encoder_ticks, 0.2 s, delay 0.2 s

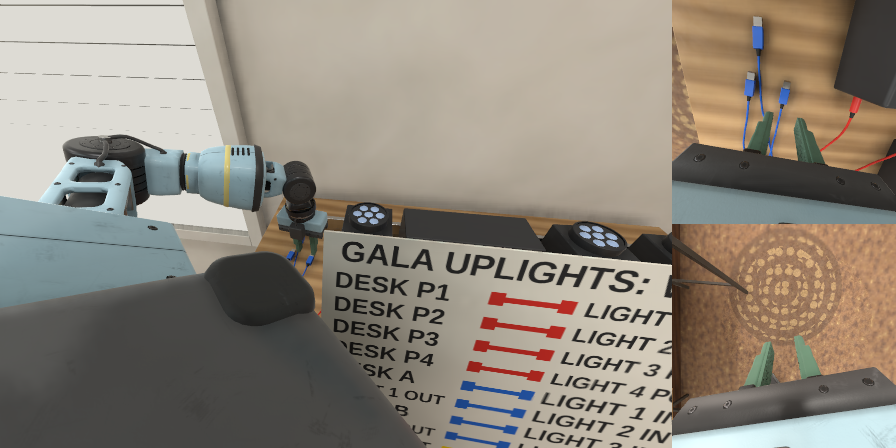R joints -23 64 63 115 -110 93 -152, 328 -614 197, 29 -15 -95, -47 -88 -1, 30. L joints 74 87 -68 108 80 -73 58, 394 507 78, 5 3 -100, 57 -82 0, 31. Torso joints 438. Base. Head 52 40. Camera 149 67 579, 47 60 -64, 79 -62 0
1786,2774,2761,3360,793,3101,323,30,2895,3032,1270,3274,2955,1221,2703,31,438,0,0,2048,2640,2503

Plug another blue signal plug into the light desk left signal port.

1786,2775,2760,3360,793,3101,324,30,2873,3006,1258,3227,2941,1253,2692,31,438,0,0,2048,2640,2503
